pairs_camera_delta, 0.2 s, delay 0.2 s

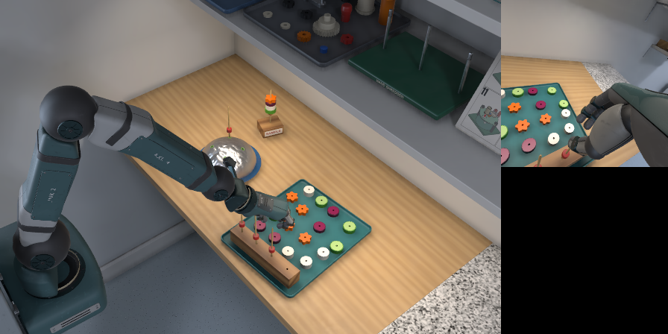R 52 127 1486, 4 45 89, 99 11 -11, 24, tips 15 28 124, 21 66 126, 4 66 125. Camera 1316, -1 -72 -70

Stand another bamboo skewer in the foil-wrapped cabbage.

position x=+0 y=+14 z=+13 rotation rx=-0.1 ry=+0.0 rz=+0.0 grip=-1 thumb thumb_x=+0 thumb_y=+0 thumb_z=+0 index index_x=+0 index_y=+0 index_z=+0 middle middle_x=+0 middle_y=+1 middle_z=+0
